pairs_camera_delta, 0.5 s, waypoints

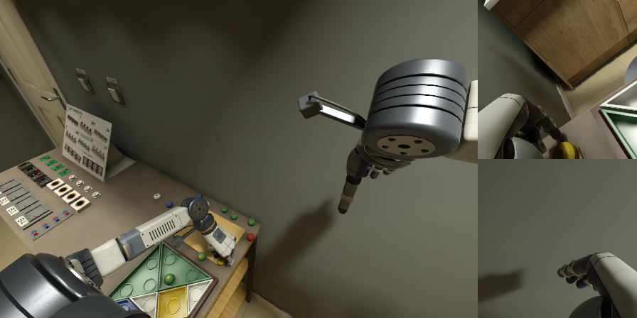R 212 51 392, 0 78 62, 59 -50 64, 96, tips 15 -12 123, 21 106 124, 4 106 125, -13 107 122, -28 104 102. L -58 350 728, 0 78 62, -86 -32 40, 25, tips 15 -19 124, 15 -75 125, 6 -43 74, -10 -40 66, -22 -39 60. Base. Camera 751, 0 -78 -62

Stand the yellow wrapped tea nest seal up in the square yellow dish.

L: position x=+0 y=+2 z=+1 grip=-11 thumb thumb_x=+0 thumb_y=-8 thumb_z=+0 index index_x=+0 index_y=+8 index_z=+0 middle middle_x=+0 middle_y=+0 middle_z=-1 ring ring_x=+0 ring_y=+0 ring_z=-1 little little_x=+0 little_y=+0 little_z=+0 | base forward=+0 left=+0 turn_left=+0.0
